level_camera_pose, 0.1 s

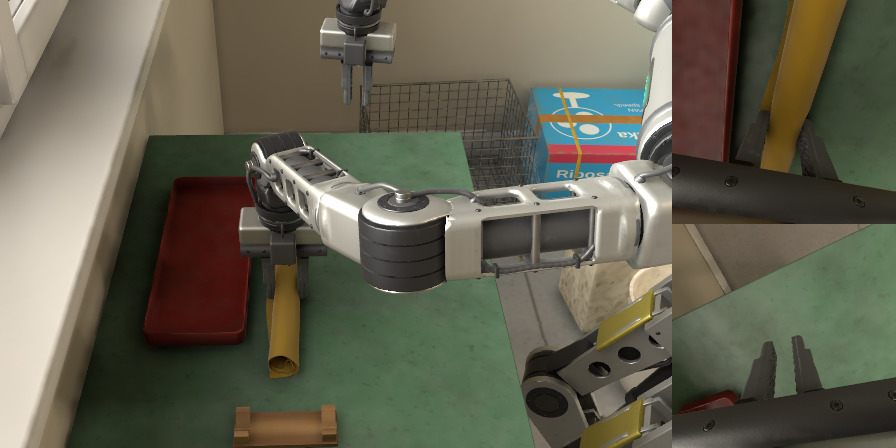R 34 739 1289, 0 100 0, 99 0 -16, 18. L -67 831 933, 0 100 0, 100 0 1, 31. Base. Camera 1631, 0 61 79, 100 0 0
R508685572500600500599500484018 L483708483500600500600500501031 B500500500

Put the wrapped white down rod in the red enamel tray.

L483705483500600500600500501021
